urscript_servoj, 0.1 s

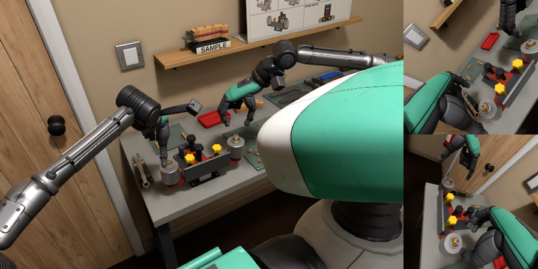R joints 126 55 -98 113 106 -60 5, 472 -89 197, 1 0 -100, 59 81 1, 40, tips 15 19 124, 24 74 125, 6 74 126, -10 40 66, -21 39 59. L joints 130 60 -100 121 88 -67 40, 476 135 195, 0 0 -100, -92 40 -1, 65, tips 15 10 124, 15 -98 126, 6 -43 74, -10 -40 66, -21 -39 59. Torso joints 221. Base. Camera -24 263 627, 71 -34 -62, -46 -88 -5
servoj([2.1965, 0.9575, -1.7065, 1.9723, 1.8534, -1.0500, 0.0890]) # right
rq_move(148) # right
set_thumb([0.015, 0.019, 0.124]) # right
set_index([0.024, 0.074, 0.125]) # right
set_middle([0.006, 0.074, 0.126]) # right
set_ring([-0.010, 0.040, 0.066]) # right
set_little([-0.021, 0.039, 0.059]) # right
servoj([2.2625, 1.0536, -1.7455, 2.1107, 1.5438, -1.1729, 0.7061]) # left
rq_move(81) # left
set_thumb([0.015, 0.010, 0.124]) # left
set_index([0.015, -0.098, 0.126]) # left
set_middle([0.006, -0.043, 0.074]) # left
set_ring([-0.010, -0.040, 0.066]) # left
set_little([-0.021, -0.039, 0.059]) # left
set_torso([0.221])
set_base([0.000, 0.000, 0.0000])

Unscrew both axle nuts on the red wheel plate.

servoj([2.1961, 0.9574, -1.7066, 1.9713, 1.8538, -1.0500, 0.0880]) # right
set_index([0.023, 0.074, 0.125]) # right
set_ring([-0.010, 0.040, 0.067]) # right
servoj([2.1652, 1.0874, -1.6883, 2.0317, 1.7448, -1.0866, 0.2203]) # left
rq_move(126) # left
set_thumb([0.015, -0.003, 0.125]) # left
set_index([0.015, -0.087, 0.121]) # left
set_base([0.000, 0.000, 0.0002])
